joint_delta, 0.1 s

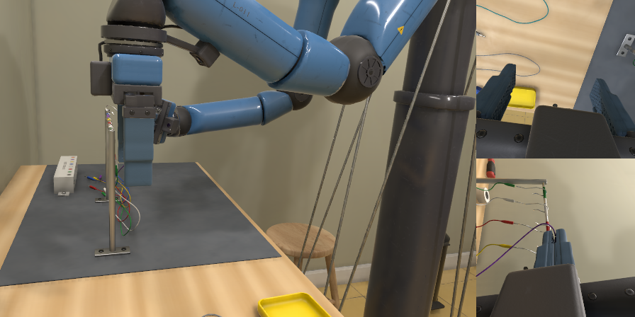R joints 4 2 79 -76 64 -28, 555 -55 202, 53 83 14, -27 0 96, 3. L joints 7 29 86 0 -115 -7, 590 276 198, 0 0 -100, 0 -100 0, 94. Torso joints 757. Base. Camera 634 747 319, -34 -91 -23, -94 33 6

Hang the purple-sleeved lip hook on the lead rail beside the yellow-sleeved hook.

R518519482494517507497 L500500499500500500500 B500500500
